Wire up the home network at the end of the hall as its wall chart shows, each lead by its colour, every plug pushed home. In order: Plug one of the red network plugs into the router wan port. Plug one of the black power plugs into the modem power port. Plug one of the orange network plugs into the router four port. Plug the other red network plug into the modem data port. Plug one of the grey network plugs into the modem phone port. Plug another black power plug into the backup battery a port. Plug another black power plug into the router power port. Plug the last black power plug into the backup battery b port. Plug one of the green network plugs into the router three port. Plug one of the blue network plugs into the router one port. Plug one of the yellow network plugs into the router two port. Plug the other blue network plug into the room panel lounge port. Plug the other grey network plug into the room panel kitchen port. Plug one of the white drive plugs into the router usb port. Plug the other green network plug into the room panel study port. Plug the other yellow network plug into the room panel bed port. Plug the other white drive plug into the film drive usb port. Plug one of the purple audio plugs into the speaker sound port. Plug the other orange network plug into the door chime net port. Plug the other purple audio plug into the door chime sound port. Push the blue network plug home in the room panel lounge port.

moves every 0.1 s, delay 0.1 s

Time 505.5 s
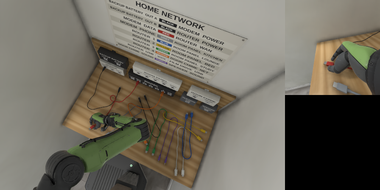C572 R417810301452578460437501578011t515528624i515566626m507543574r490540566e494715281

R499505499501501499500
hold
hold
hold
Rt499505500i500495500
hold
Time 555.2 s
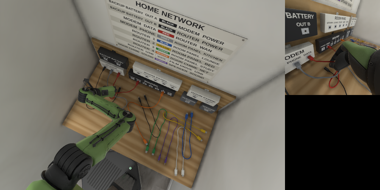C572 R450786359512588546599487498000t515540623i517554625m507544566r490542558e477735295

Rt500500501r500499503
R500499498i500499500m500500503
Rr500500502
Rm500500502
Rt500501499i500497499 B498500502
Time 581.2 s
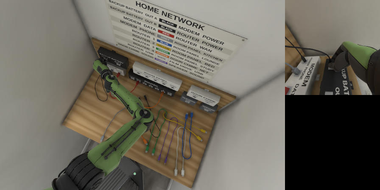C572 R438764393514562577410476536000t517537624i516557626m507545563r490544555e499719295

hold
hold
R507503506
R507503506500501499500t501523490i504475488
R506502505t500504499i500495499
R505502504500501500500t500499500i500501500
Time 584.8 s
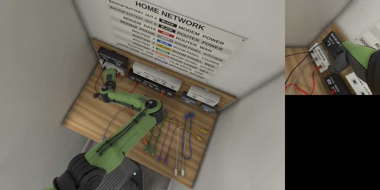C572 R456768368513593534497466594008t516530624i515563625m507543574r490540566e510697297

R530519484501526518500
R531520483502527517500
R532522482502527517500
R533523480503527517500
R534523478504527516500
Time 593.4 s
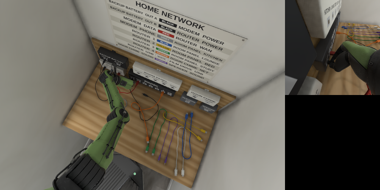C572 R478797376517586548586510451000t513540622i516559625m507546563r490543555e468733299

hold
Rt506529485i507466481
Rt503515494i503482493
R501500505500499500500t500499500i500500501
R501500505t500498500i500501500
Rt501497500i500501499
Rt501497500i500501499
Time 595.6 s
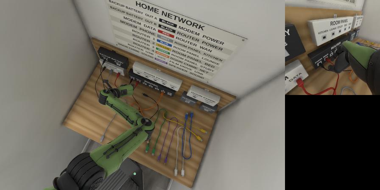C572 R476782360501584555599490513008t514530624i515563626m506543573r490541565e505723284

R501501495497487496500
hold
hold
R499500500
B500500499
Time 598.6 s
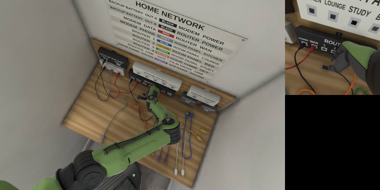C572 R506801354466592516548502587008t514530624i515563626m506544574r490541566e526705275

R496510500
hold
R499501501500500500500
hold
R500500500500500500500
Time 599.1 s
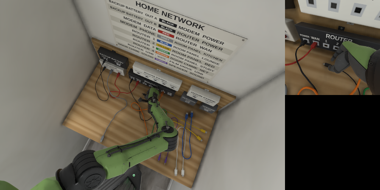C572 R505805354463591518548502588008t514530624i515563626m506544574r490541566e524710272

hold
hold
R499506501501500501500
R498513501502500502500
R497514501502500502500
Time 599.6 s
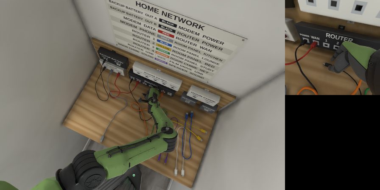C572 R505808354461590520548501588008t514530624i515563626m506544574r490541566e523714271

R498511502502500502500
R498507502
R498505500501500501500
R499502500
hold
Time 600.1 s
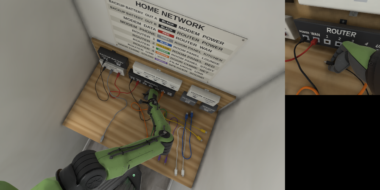C572 R504811354459589522548500588008t515531624i515563626m506544574r490541566e520719269

hold
Rt500503501i500495500
Ri500494500
R500502500t500505500i500493500
Rt500507499i501493499
Rt500507499
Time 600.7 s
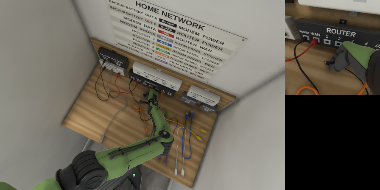C572 R504811354459589522548500588003t515533625i516557626m506544574r490541566e520719269

Rt501512496i502488496m500500499r500500499
Rt502523491i504478490m500500497r500500497
Rt503531486i506470484
Rm500500497r500500497
Rm500500497r500500497
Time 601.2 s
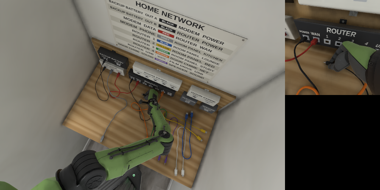C572 R504811354459589522548500588000t516535625i517555626m506544571r490541563e520720269

Rm500500497
Rm500500497r500500497
hold
R500500500m500500497r500501497
R501493501499500499500
R503484501498501497500t503527489i505474487m500500497r500501498
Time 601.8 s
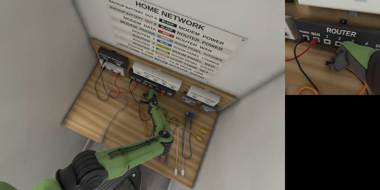C572 R504811354459589522548501588000t516535624i516555626m506544567r490541558e520719269

R504473499496502495500t502518493i503482492m500500497r500501498
R503468497495506494500t501514496i502486495
R497475497498516496500t502516495i503485494m500501498r500501499
R492484496502525500500t502519493i503482492
R490487495506530503500t502522491i504478490
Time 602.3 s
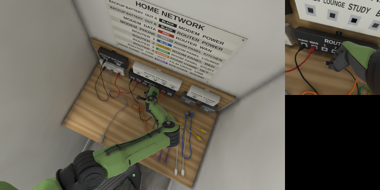C572 R505799354469592523562501578001t515534625i516556626m506545563r490543556e526702277

R490486495508531503500t503525490i505476489
R490485494509531504500t503527489i505473487
R489483494510531504500t504529487i506471485
R486482494510531505500
R484482493509530505500
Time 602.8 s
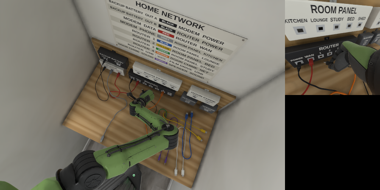C572 R500791352482585549593498538000t515535624i516555626m506545562r490543555e524709274

R483483493507526505500
R484486494505522505500
R490492496503513503500
hold
Rt503522492i504478490
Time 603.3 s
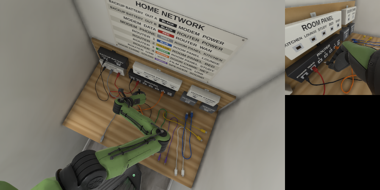C572 R493783350499578562600504496000t515535624i516556626m506545562r490543555e516723272

R501500500500500500500t502514496i503486495
hold
B500500506
Ri501485494 B500500521
R499500500 B500500539
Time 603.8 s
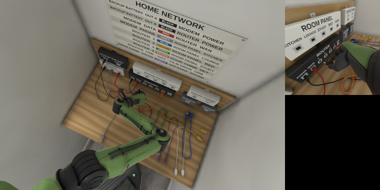C572 R492783350499578563600504497001t515535625i518556626m506545562r490543555e515723274

R498500501 B500500552
B500500555
R498499500 B500500549
R500499499 B500500533
Rt504515495
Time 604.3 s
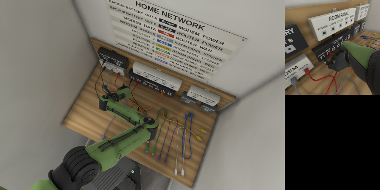C572 R464783359488578561599504514001t515534625i517556626m506545562r490543555e501723287

R502500499
hold
hold
hold
R500500500
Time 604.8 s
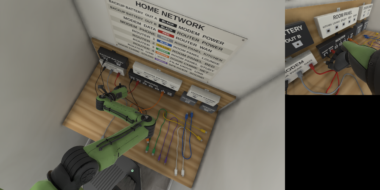C572 R463783359487578561599504515001t517534625i517556626m506545562r490543555e501723287

hold
hold
hold
hold
R500499500
R500493500e500493500
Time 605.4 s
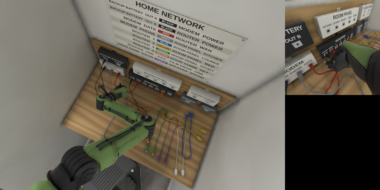C572 R463783359487578561599504515001t517534625i517556626m506545562r490543555e501723287

R500485500e500485500
R500479500e500479500
R500479499t501514495e500479500
R500484499e500484500
R500492500
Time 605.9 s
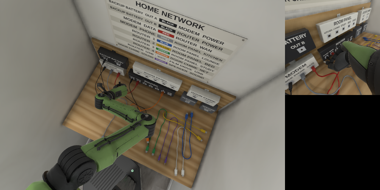C572 R463775359487578561599504515001t516534625i517556626m506545562r490543555e501714287

hold
hold
hold
hold
R495494502501505502500
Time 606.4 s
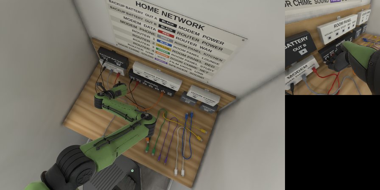C572 R463774359487578561599504515001t516534625i517556626m506545562r490543555e501713287

R489488506503511503500
R485484510503516504500
R484483514503520505500
R483484517502524507500
R483486519500526507500
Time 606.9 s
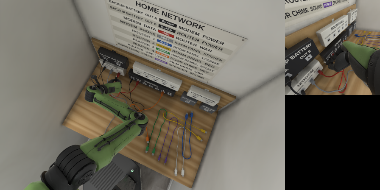C572 R457767364499574567599511489001t516534625i517556626m506545562r490543555e492721290

R488491522496522504500
R495496524492516501500
R502500522491509499500
R505501517491503499500t503516495i502484494
R506500513492501499500t503515495i502486494
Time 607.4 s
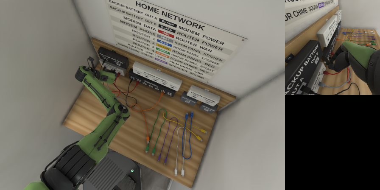C572 R455765376515582555590511459001t516534625i517556626m506545562r490543555e468724302

R505500510494500499500
R503500505496500499500t502515495
Ri502486495
hold
R500499500501500500500
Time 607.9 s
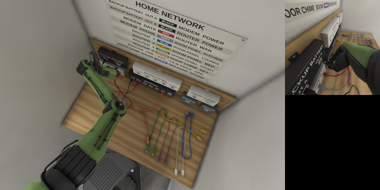C572 R456765378516586549590507458001t516535624i517556626m506545562r490543555e465723305

hold
R500500500
hold
R501500502500501500500
R502500506501503501500
R502501508502503501500
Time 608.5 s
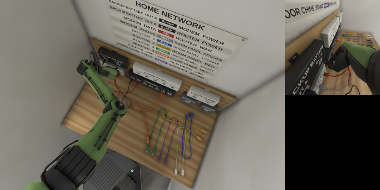C572 R457765380517585550589508456001t516535624i517556626m506545562r490543555e464722306

R502500507501502501500
R502500505
R502499505
hold
R501500502i502483494
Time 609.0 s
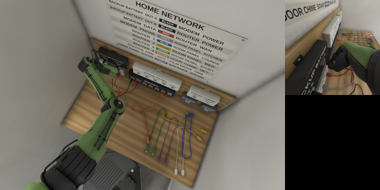C572 R458765382517585550589509455001t516535624i517556626m506545562r490543555e463721307

Rt503518494i503481492
Rt504521492i504478490
Rt504524490i504475488
Rt504525490i503474487
Rt505528488i505472486
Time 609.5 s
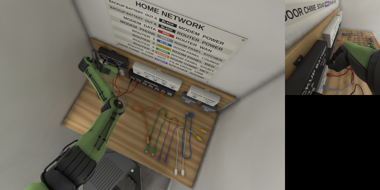C572 R458765382517585550589509455000t515535624i517556626m506545562r490543555e463721307

Rt505529487i505471484
hold
R500499501t506531485i507469483
R500498503t507536482i508464479
R500497505500500501500t506537481i508464478
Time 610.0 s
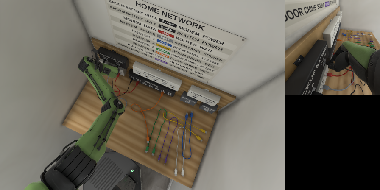C572 R458765383516585550589509455000t515536624i516556626m506545562r490543555e463721307

R500497506
R500498506i508463477
R501500506
R501500505501499500500
hold
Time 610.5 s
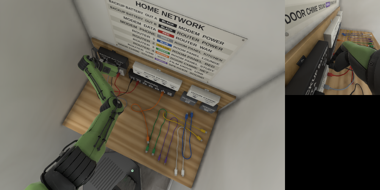C572 R458764383516585549588510454000t515536624i516556626m506545562r490543555e462721308

hold
R501501506
R501501508501500501500
R501501509
R502501510
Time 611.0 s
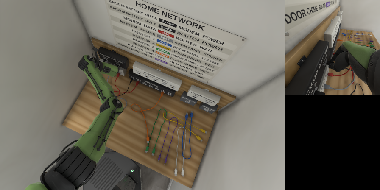C572 R458764384516585550588510454000t515537624i516557626m506545562r490543555e461720308

R502501510501499501500
Rt505535481
hold
hold
hold
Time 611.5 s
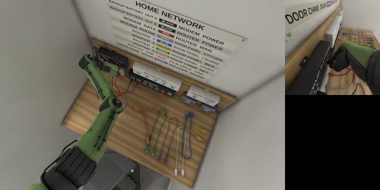C572 R458764385515585550588511454000t514538623i516558626m506545562r490543555e461720309

hold
hold
hold
R500502502500500500500
hold
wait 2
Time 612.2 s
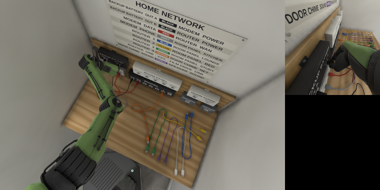C572 R458764385516585549588510454000t514538623i516558626m506545562r490543555e461720309

R500501501500500500500
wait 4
R500500501500500500500
hold
hold
hold
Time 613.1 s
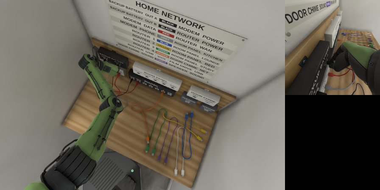C572 R458764385516586549588510453000t515538623i516558626m506545562r490543555e461720309

R500500503501499501500t503523490i505472487
R499500506502498501500t501506498i501493498
Rt500499500i500501500
Rt501497500i500501500
Rt501496500i500501499
Rt501494500i500503499m500500501r500500501
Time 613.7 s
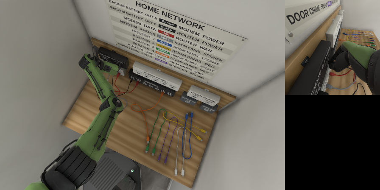C572 R458764386515585550588511455002t514536623i515562627m506545562r490543555e461720309

Rt500495501i500502499m500499505r500499505
Ri500501499m500497506
Ri500499499m500499504r500499505
R500500499i500499500m500500502r500499505
R498494495501500499500m500500502r500499505
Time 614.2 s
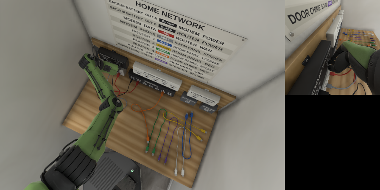C572 R458764386515585551588512455008t515530624i515565625m506543568r490541562e461720309

R496488489503499498500i500499500m500500502
R494483482508495497500m500500502r500499502
R494481478512490497500t501498500i500501500m500500502
R493482476514482497500m500500502
R492486478512475497500t500498500m500500502
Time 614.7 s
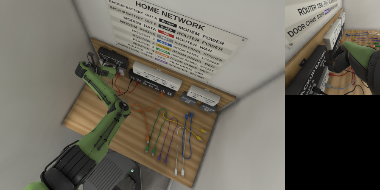C572 R455757379512577563593513466009t515530624i516565626m506543571r490540566e470722304

R490494486506470496500m500500502
R487501494501468494500m500500502
R484505498499468493500
R482505497498467493500m500501502
R480504495498467493500
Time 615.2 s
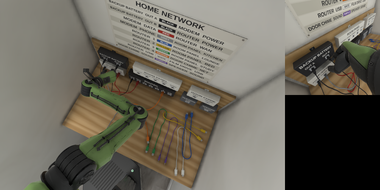C572 R446755373478573565596504528011t515528624i516566626m507543574r490540566e494713296

R477503494498467493500
R475503492499467493500
R474503490499468493500
R472503488499468494500
R471503486499467494500
